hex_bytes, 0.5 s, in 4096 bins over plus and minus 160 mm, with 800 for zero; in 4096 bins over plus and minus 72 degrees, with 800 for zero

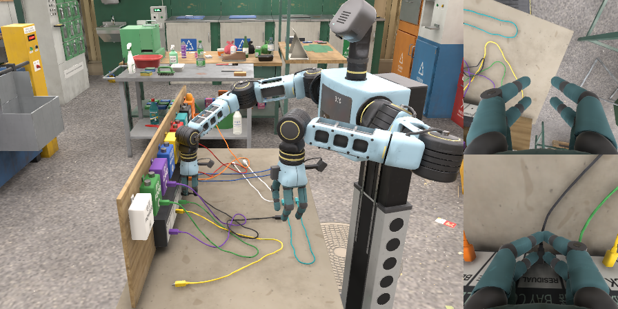R -163 748 1364, 0 100 0, 2 0 -100, 0, tips 19 -1 129, 19 8 132, -19 11 129, -19 -11 129. L 132 541 886, -2 100 0, 25 0 -97, 30, tips 19 23 131, 19 -23 131, -19 -23 131, -19 23 131. Base. Camera 1657, -1 40 92, 100 1 0

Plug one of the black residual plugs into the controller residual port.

8578047FA800800800FFF8008008008008008008008008008008008007ED7FB806800800800BC78008008008008008008008008008008008008047FF800
